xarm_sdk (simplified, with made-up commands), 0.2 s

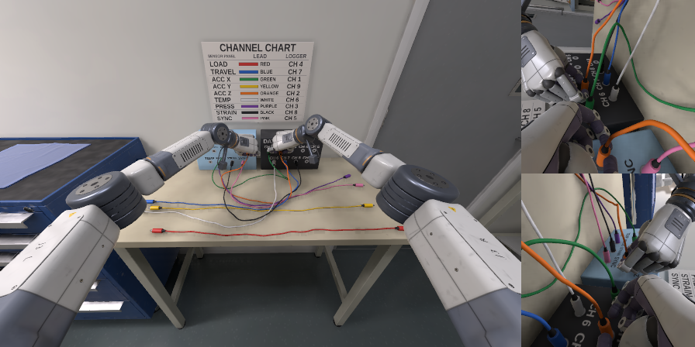R 820 -82 97, 70 3 -71, -5 100 0, 9, tips 18 30 106, 18 65 108, 7 43 74, -10 40 66, -21 39 59. L 814 53 89, 72 5 -69, -7 100 0, 1, tips 19 -34 106, 21 -55 107, 7 -45 63, -11 -44 55, -22 -42 50. Base. Head 0 34. Camera 137 0 439, 83 0 -55, 0 -100 0
right.set_servo_cartesian([820.2, -82.3, 97.1, -179.8, 44.4, -177.1])
right.set_gripper_position(84)
right.move_thumb(17.8, 29.5, 106.5)
right.move_index(17.5, 64.7, 107.7)
right.move_middle(6.5, 43.3, 73.8)
right.move_ring(-9.7, 40.5, 65.9)
right.move_little(-21.2, 39.1, 59.4)
left.set_servo_cartesian([813.7, 52.7, 89.2, 179.7, 46.2, -176.2])
left.set_gripper_position(7)
left.move_thumb(18.7, -34.4, 105.7)
left.move_index(20.8, -54.9, 106.6)
left.move_middle(6.6, -45.4, 62.9)
left.move_ring(-10.5, -43.7, 55.5)
left.move_little(-22.0, -41.8, 50.4)
base.move(0.0, 0.0, 0.0)
head.move(0.0, 33.7)

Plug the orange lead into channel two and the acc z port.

right.set_servo_cartesian([822.7, -83.9, 95.8, -180.0, 44.0, -177.5])
right.set_gripper_position(87)
right.move_thumb(18.1, 29.0, 106.3)
right.move_index(17.6, 64.9, 107.6)
right.move_middle(6.5, 43.4, 74.0)
right.move_ring(-9.8, 40.4, 65.1)
right.move_little(-21.7, 39.1, 59.6)
left.set_servo_cartesian([817.1, 54.0, 88.1, 179.7, 46.2, -176.2])
left.set_gripper_position(0)
left.move_thumb(19.5, -47.5, 100.1)
left.move_index(21.0, -44.0, 100.3)
left.move_middle(6.6, -45.4, 62.3)
left.move_ring(-10.3, -43.6, 55.6)
left.move_little(-21.6, -41.7, 50.3)
base.move(0.0, -0.2, 0.0)
head.move(0.2, 33.8)
